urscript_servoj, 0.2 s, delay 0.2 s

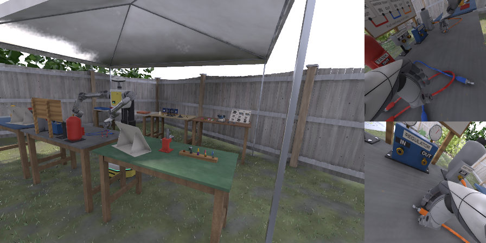R joints 51 76 -87 101 -152 41 -81, 541 -421 16, 2 9 -100, 93 -37 -2, 26, tips 15 30 134, 26 72 135, 6 71 134, -11 43 71. L joints 75 66 -110 116 -132 15 -128, 439 170 86, -16 -13 -98, -71 71 2, 24, tips 15 -31 134, 26 -71 136, 7 -71 135, -11 -43 71. Torso joints 835. Base. Camera 1855 1883 586, -90 -40 -19, -41 91 4
servoj([0.8868, 1.3206, -1.5219, 1.7686, -2.6539, 0.7141, -1.4093]) # right
rq_move(192) # right
set_thumb([0.015, 0.030, 0.134]) # right
set_index([0.026, 0.072, 0.135]) # right
set_middle([0.006, 0.071, 0.134]) # right
set_ring([-0.011, 0.043, 0.071]) # right
servoj([1.3157, 1.1540, -1.9207, 2.0293, -2.3117, 0.2620, -2.2413]) # left
rq_move(196) # left
set_thumb([0.015, -0.031, 0.134]) # left
set_index([0.026, -0.071, 0.136]) # left
set_middle([0.007, -0.071, 0.135]) # left
set_ring([-0.011, -0.043, 0.071]) # left
set_torso([0.835])
set_base([0.000, 0.000, 0.0000])

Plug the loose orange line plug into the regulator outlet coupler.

servoj([0.8852, 1.3171, -1.5232, 1.7658, -2.6530, 0.7124, -1.4097]) # right
rq_move(214) # right
set_thumb([0.016, 0.035, 0.134]) # right
set_index([0.026, 0.068, 0.135]) # right
set_middle([0.007, 0.068, 0.135]) # right
set_ring([-0.011, 0.044, 0.070]) # right
servoj([1.3180, 1.1529, -1.9228, 2.0281, -2.3097, 0.2606, -2.2417]) # left
rq_move(197) # left
set_thumb([0.016, -0.030, 0.134]) # left
set_index([0.026, -0.070, 0.136]) # left
set_middle([0.007, -0.071, 0.136]) # left
set_ring([-0.011, -0.044, 0.071]) # left
set_base([0.000, 0.000, 0.0002])
